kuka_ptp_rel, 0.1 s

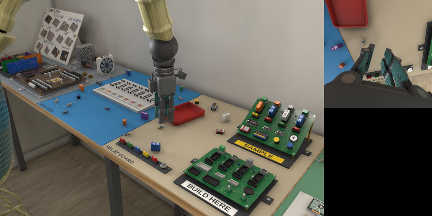R joints 145 4 6 122 -18 -24 43, 619 -195 88, 1 -1 -100, -39 -92 1, 29. Torso joints 614. Base. Camera 56 -838 556, 58 67 -46, 76 -65 0

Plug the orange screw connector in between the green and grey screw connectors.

PTP_REL {A1 0.16, A2 -2.79, A3 1.50, A4 0.58, A5 2.84, A6 0.75, A7 3.48}
